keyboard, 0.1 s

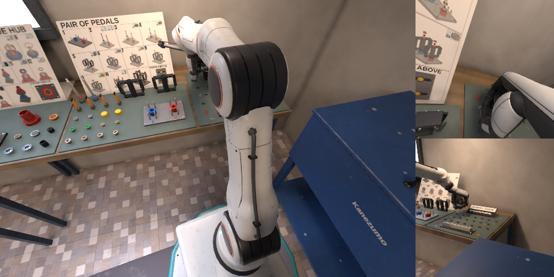R -60 482 767, -4 100 5, 28 -4 96, 0, tips 24 56 154, 26 75 157, 9 62 95, -14 58 86, -29 55 78. Base. Camera 510, -1 78 62, 100 1 0

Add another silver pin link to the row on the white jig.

-
